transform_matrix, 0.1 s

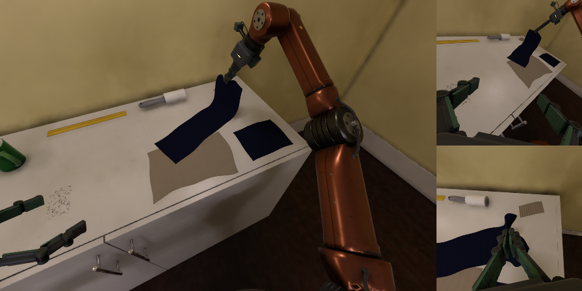R 895 -361 1011, 49 18 -85, 38 -92 2, 3. L 586 227 985, 53 -67 -53, -76 -65 6, 138. Camera 304 -33 1395, 57 -28 -77, -43 -90 0
right matrix: 0.785 0.384 0.487 0.895 0.337 -0.923 0.185 -0.361 0.520 0.019 -0.854 1.011; gripper: 0.003
left matrix: 0.382 -0.759 0.527 0.586 -0.370 -0.648 -0.665 0.227 0.847 0.059 -0.528 0.985; gripper: 0.138

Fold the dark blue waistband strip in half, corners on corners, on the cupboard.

right matrix: 0.782 0.384 0.490 0.871 0.363 -0.921 0.141 -0.299 0.506 0.068 -0.860 1.023; gripper: 0.006
left matrix: 0.382 -0.759 0.527 0.587 -0.370 -0.649 -0.665 0.227 0.847 0.059 -0.529 0.985
